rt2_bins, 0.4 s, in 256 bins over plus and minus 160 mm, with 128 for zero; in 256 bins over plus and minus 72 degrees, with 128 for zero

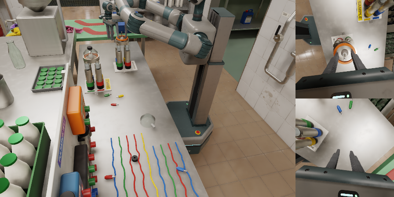R 683 -348 178, 0 0 -100, 62 -78 0, 41. L 577 -141 273, 0 0 -100, 99 14 0, 50. Base. Camera 531 1359 888, -9 -77 -64, -100 9 4

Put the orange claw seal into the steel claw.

0 128 128 128 128 128 128 173 128 128 125 128 128 128 147 128 128 128
